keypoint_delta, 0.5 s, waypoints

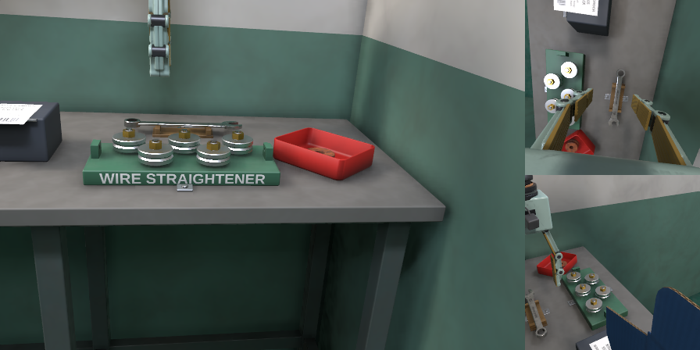R -179 155 927, 1 100 0, -15 0 99, 98. Camera 307, 3 37 93, 100 -7 0

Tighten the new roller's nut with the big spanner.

R483460482503499475497501519
